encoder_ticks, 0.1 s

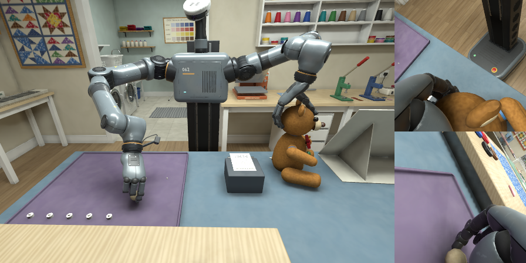R joints 69 59 -78 85 -120 43 -159, 649 -163 27, 13 -23 -97, 88 48 0, 14, tips 16 24 123, 25 65 125, 6 45 64, -14 42 56. L joints -32 112 41 118 124 -84 -70, 413 379 219, 5 43 -90, 18 89 43, 96, tips 17 14 121, 29 -104 123, 6 -107 123, -17 -98 121. Torso joints 625. Base. Camera 1102 101 469, -90 -11 -42, -11 99 -2
2828,2724,1164,3019,678,2534,240,14,16,24,123,25,65,125,6,45,64,-14,42,56,1680,3327,2511,3386,3459,1092,1252,96,17,14,121,29,-104,123,6,-107,123,-17,-98,121,625,0,0,2048

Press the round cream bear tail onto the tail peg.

2835,2742,1178,3035,698,2551,262,0,20,40,120,24,49,120,6,45,64,-13,42,56,1680,3326,2512,3387,3457,1092,1253,88,19,-33,122,25,-62,124,6,-82,124,-15,-90,122,626,0,0,2048
